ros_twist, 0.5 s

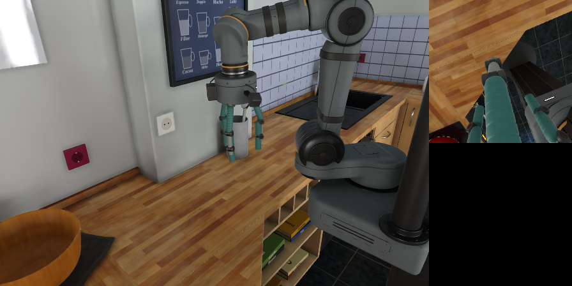R 329 232 343, -1 -5 -100, 37 -93 4, 89. Base. Camera -132 765 686, 65 -63 -42, -71 -71 -4

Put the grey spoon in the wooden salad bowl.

twist: {linear: {x: 0.127, y: -0.193, z: 0.017}, angular: {x: -0.06, y: -0.07, z: 0.48}}
gripper: {position: 0.089}
cmd_vel: {linear: {x: 0.000, y: 0.000}, angular: {z: 0.000}}
